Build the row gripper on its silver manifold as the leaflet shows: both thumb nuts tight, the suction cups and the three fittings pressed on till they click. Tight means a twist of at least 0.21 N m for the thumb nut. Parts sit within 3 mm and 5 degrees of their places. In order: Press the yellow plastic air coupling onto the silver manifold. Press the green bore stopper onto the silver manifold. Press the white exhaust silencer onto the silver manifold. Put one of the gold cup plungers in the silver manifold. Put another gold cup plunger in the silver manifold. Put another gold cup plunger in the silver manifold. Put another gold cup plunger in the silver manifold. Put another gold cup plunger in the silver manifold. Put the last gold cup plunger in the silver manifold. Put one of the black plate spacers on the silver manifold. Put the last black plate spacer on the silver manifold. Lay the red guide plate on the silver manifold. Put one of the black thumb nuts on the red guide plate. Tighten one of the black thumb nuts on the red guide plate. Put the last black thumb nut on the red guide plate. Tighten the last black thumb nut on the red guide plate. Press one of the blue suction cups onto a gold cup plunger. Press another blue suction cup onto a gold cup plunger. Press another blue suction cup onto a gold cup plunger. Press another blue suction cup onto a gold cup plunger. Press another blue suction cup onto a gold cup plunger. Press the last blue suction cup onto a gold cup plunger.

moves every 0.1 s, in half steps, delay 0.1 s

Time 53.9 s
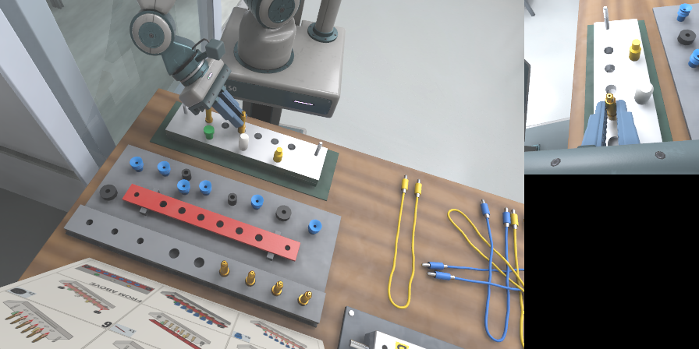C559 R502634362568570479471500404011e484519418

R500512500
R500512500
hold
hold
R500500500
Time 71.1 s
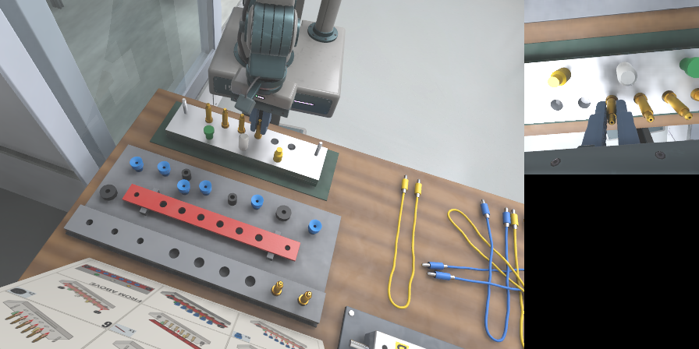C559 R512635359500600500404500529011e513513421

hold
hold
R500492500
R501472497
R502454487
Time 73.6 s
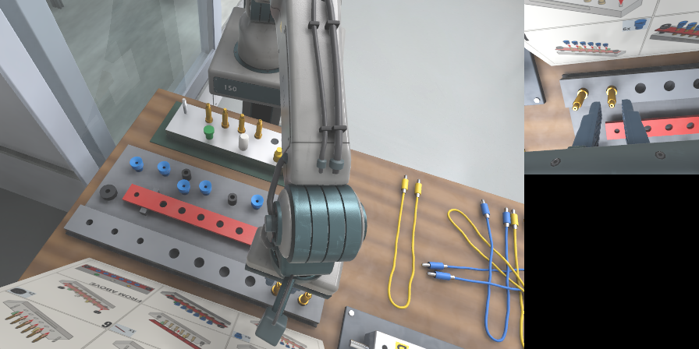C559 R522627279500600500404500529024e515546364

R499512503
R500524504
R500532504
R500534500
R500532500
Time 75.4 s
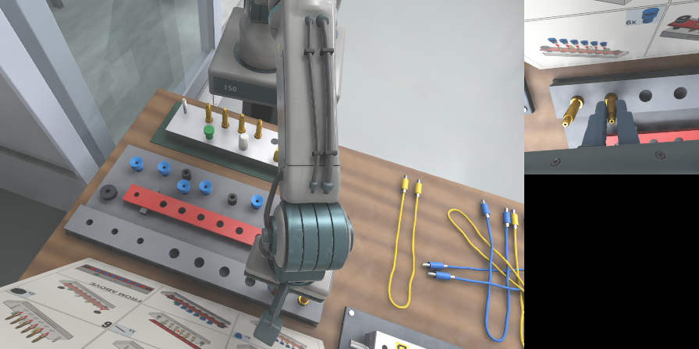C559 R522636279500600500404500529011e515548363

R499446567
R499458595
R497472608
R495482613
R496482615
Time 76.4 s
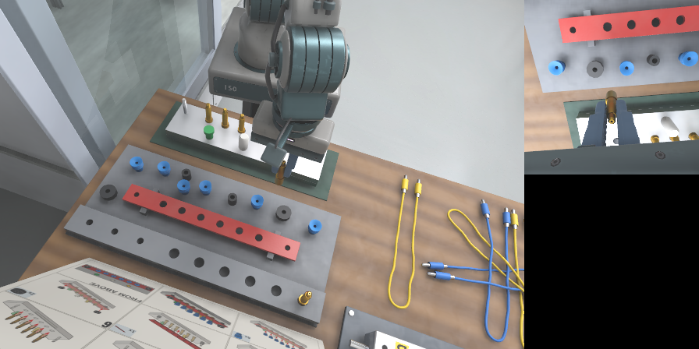C559 R521620328500600499404500529011e514517405

R497494612
R498520598
R499546574
R500552541
R499542514
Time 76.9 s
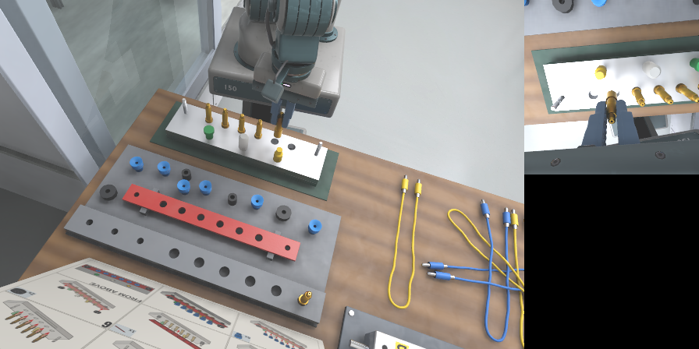C559 R521623354500600499404500529011e515512426

R501524502
R500508500
R500500500
hold
hold
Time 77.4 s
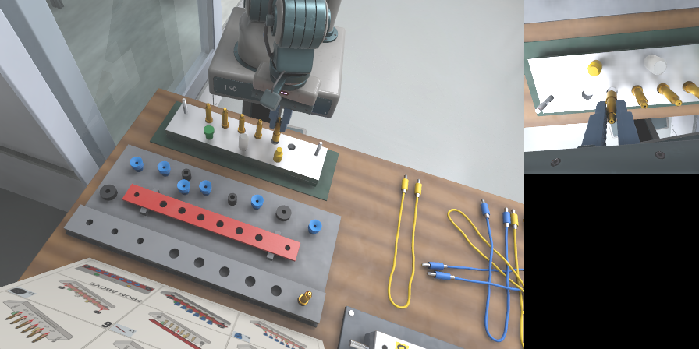C559 R521629356500600500404500529011e515513423

hold
R500502500
R499506498
R499510498
R497512499
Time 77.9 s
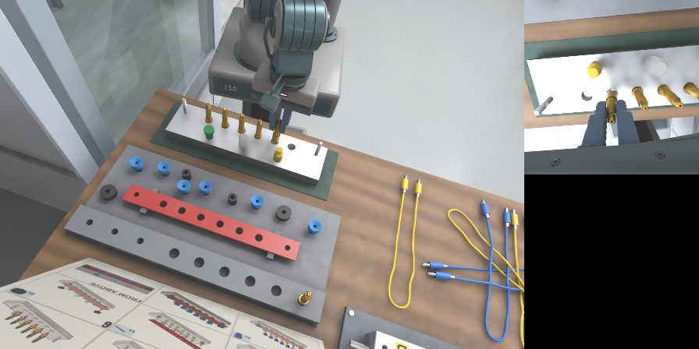C559 R521630356500600500404500529011e515513423

R498512501
R500510500
R500510500
R500512500
R500512500
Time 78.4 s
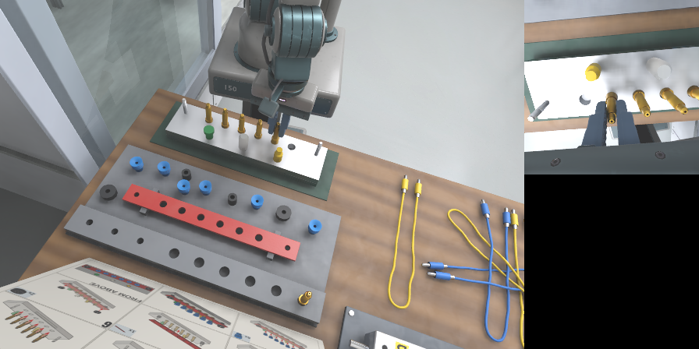C559 R521633356500600500404500529011e515513420

R500510500
hold
hold
R500502500500500500513
hold
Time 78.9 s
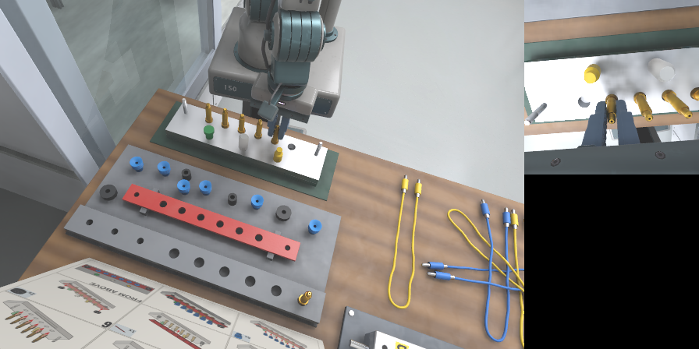C559 R521635356500600500404500529011e514514419

hold
hold
R500496500
R500478500
R501458495
R505446469
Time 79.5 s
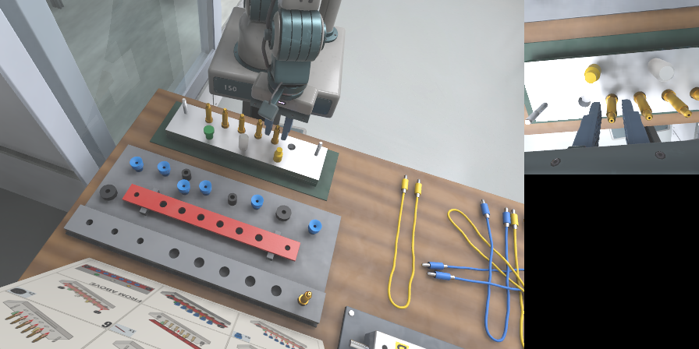C559 R521633356500600500404500529024e514513420

R509446439
R512464412
R515486397
R517500389
R516504387
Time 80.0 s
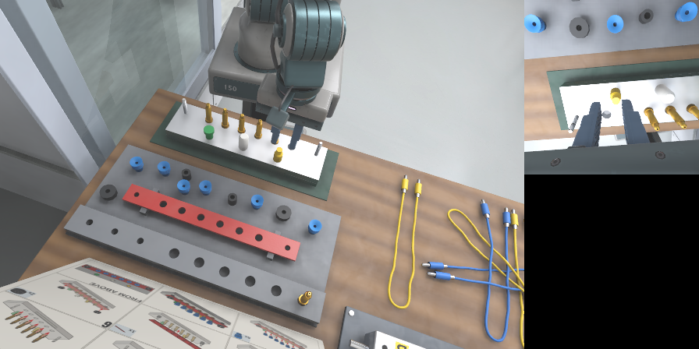C559 R523622339500600500404500529024e515515412

R516502390
R517504389
R517504389
R517504389
R516504390
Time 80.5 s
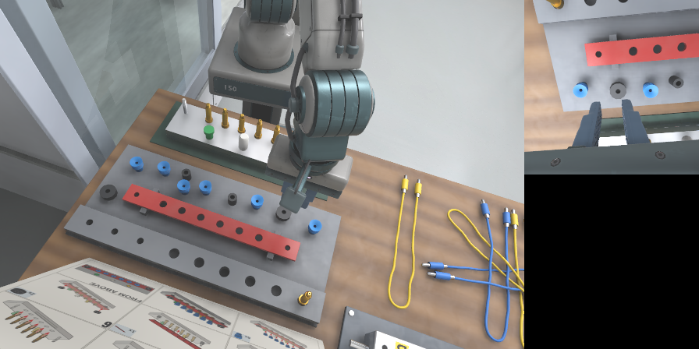C559 R528623309500600500404500529024e516526388

R516504390
R516506394
R515510404
R511516430
R508518457
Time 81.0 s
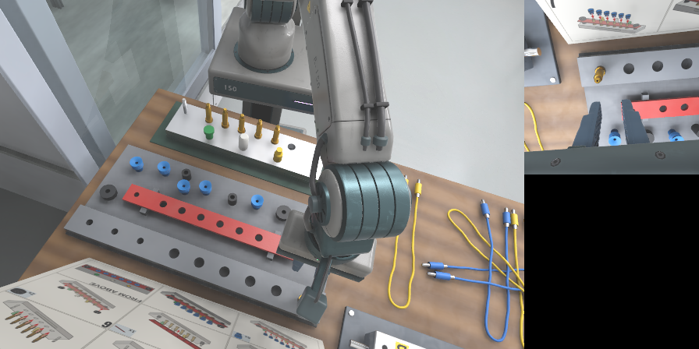C559 R532625282500600500404500529024e519544366

R503510480
hold
R500500500500502500500
hold
R500500500
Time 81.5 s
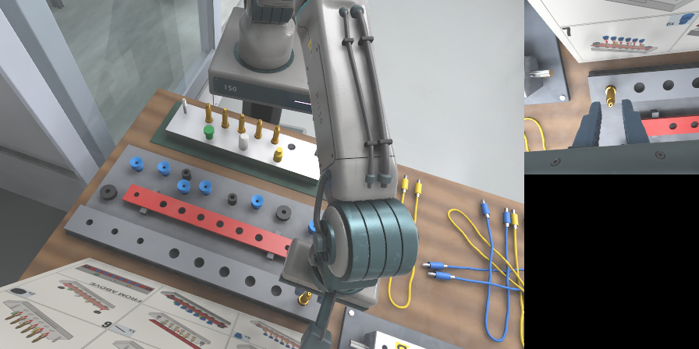C559 R533627276500600500405500530024e520550361

R500502500
R501512502499498498500
R503524501
R501532502
R500534500
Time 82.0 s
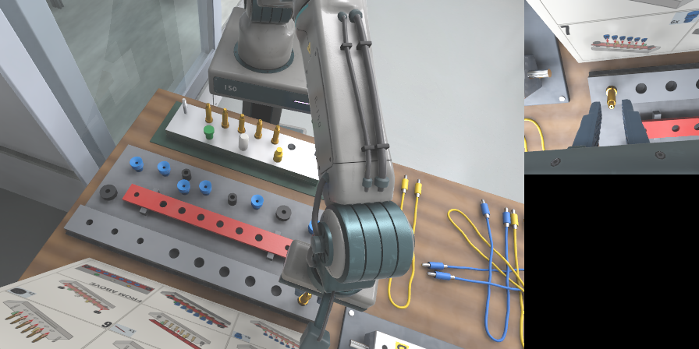C559 R533630276501600500404501529024e520551361

R500532500
R500526500
hold
R500504500
hold
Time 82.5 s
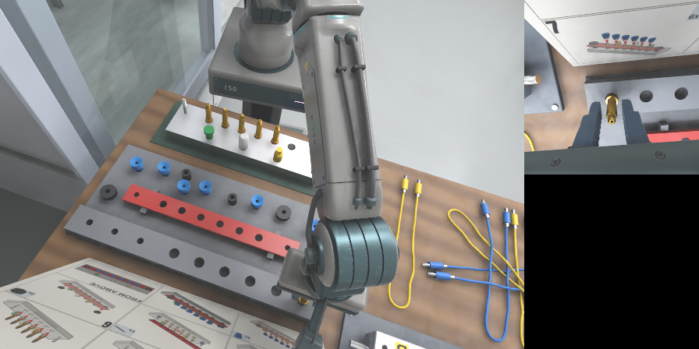C559 R533637276501600500404501529024e520553359

R500500500500500500476
hold
hold
hold
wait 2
R500482500
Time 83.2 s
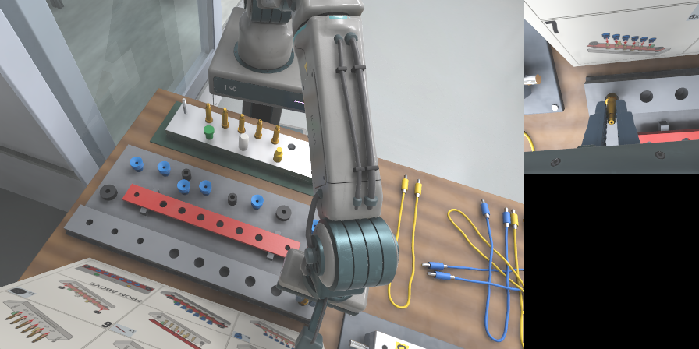C559 R533637276501600500404501529011e520553359

R499462505
R497452532
R496454562
R496468585
R495484600
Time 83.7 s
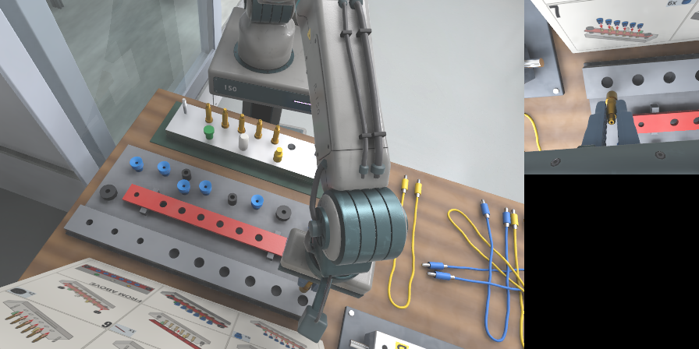C559 R533629282501600500404501529011e519544366

R494496607
R493496610
R492498608
R494498607
R494498607
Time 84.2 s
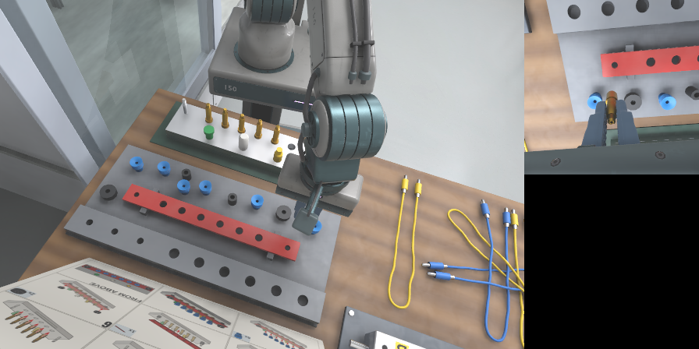C559 R532627310501600499404501529011e518526387

R495498609
R495498609
R496500606
R495502600
R496506590
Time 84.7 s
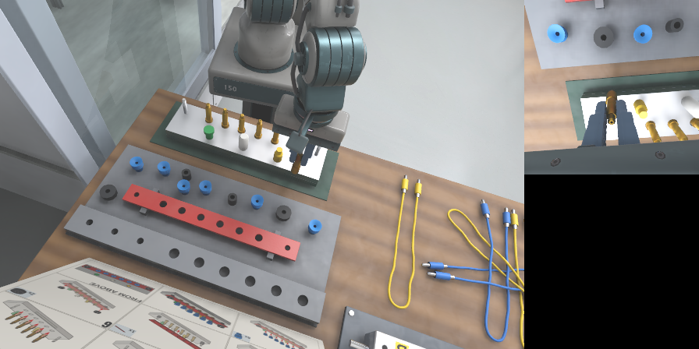C559 R530627338500600499404501529011e517516409

R496512566
R498516540
R500510516
R500502504
hold
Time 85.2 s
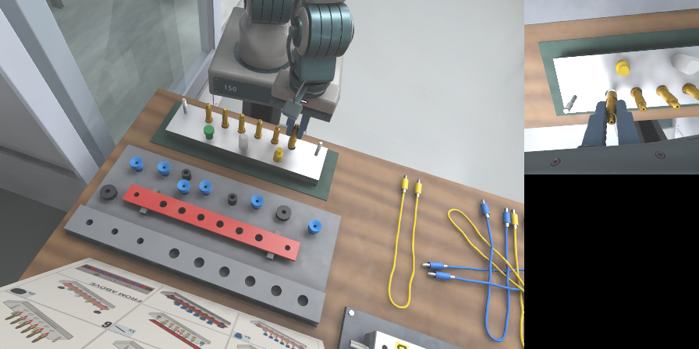C559 R530629353500600500404500529011e516514419

hold
hold
R500504500498500501500
R502510499
R502512499
R500512500
